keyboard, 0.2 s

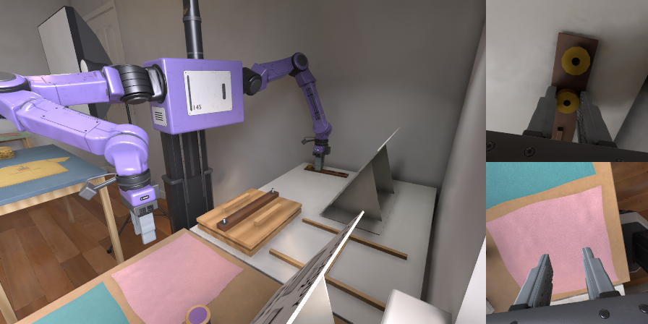R -243 326 474, 0 100 0, -67 0 74, 40. L 390 436 1171, 0 100 0, 61 0 79, 29. Base. Camera 1239, -1 32 95, 100 3 0

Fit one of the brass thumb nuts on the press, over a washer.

L> x29
